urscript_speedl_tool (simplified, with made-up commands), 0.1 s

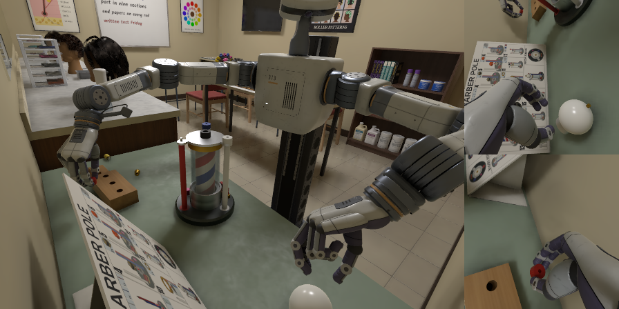R -369 363 555, 0 100 0, -5 0 -100, 17, tips 15 29 124, 24 60 126, 6 61 125, -10 42 56, -22 42 51. L 166 335 272, -14 92 -36, 93 -1 -37, 33, tips 15 -23 124, 23 -71 125, 6 -71 125, -10 -40 66, -21 -39 59. Base. Camera 470, 2 44 90, 100 -5 0

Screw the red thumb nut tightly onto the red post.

right: speedl(in_tool([0.172, 0.082, -0.130, 0.01, 0.04, -0.45]), a=5)
right: rq_move(249)
right: set_thumb([0.000, 0.000, 0.000])
right: set_index([0.000, 0.000, 0.000])
right: set_middle([0.000, 0.000, 0.000])
right: set_ring([0.000, 0.000, 0.000])
right: set_little([0.000, 0.000, 0.000])
left: speedl(in_tool([0.000, 0.000, 0.000, 0.00, 0.00, 0.00]), a=5)
left: rq_move(166)
left: set_thumb([0.000, 0.000, 0.000])
left: set_index([0.000, 0.000, 0.000])
left: set_middle([0.000, 0.000, 0.000])
left: set_ring([0.000, 0.000, 0.000])
left: set_little([0.000, 0.000, 0.000])
set_base([0.000, 0.000, 0.00])
